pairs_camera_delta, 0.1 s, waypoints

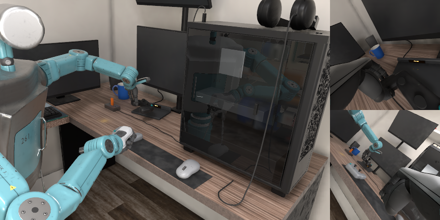R -130 134 996, 19 56 81, 33 -81 48, 0, tips 21 44 81, 17 47 124, 6 44 74. L -163 -47 1486, 17 85 50, 38 41 -83, 33, tips 15 -21 124, 21 -69 125, 4 -69 125. Camera 602, 4 -93 -37

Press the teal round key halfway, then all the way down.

R: position x=+0 y=+0 z=+0 rotation rx=+0.0 ry=+0.3 rz=+0.1 index index_x=+0 index_y=+0 index_z=+0 middle middle_x=+0 middle_y=+0 middle_z=+0 | L: position x=+8 y=+8 z=+38 rotation rx=-0.1 ry=-24.6 rz=-11.5 grip=-15 thumb thumb_x=+3 thumb_y=-33 thumb_z=-11 index index_x=+0 index_y=+21 index_z=-6 middle middle_x=+0 middle_y=+11 middle_z=-4
